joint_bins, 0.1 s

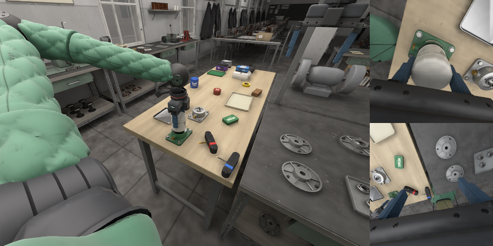R joints 101 19 -68 90 -79 115 -105, 742 39 382, 0 0 -100, 0 -100 0, 110. L joints -20 111 18 135 101 -74 158, 516 398 94, 0 0 -100, 96 29 0, 67. Torso joints 511. Base. Camera 129 58 483, 62 49 -62, 62 -79 0

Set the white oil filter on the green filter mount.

128 128 128 128 128 128 128 255 127 128 128 128 127 129 128 133 128 128 128 128
